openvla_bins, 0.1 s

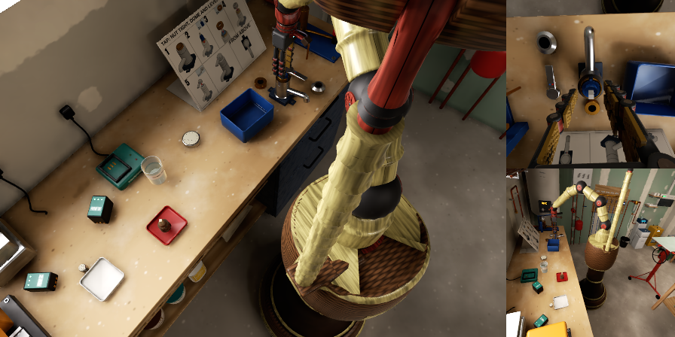R 111 -363 1312, 3 48 87, -61 70 -37, 46. Base. Camera 2048, -2 -47 -88

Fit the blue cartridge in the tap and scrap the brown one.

119 120 124 128 123 119 137 128 128 128
